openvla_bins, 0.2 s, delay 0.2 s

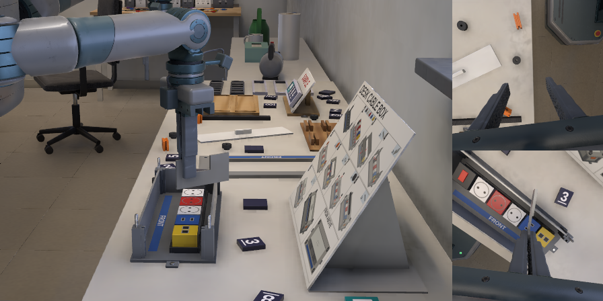R -71 37 1292, 0 96 29, 48 25 -84, 3. L -183 -214 1994, -1 96 28, -100 2 -8, 70. Base. Camera 533, 0 -96 -28

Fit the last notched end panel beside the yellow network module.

118 146 114 128 155 136 1 128 128 128 128 128 128 139 128 128 128
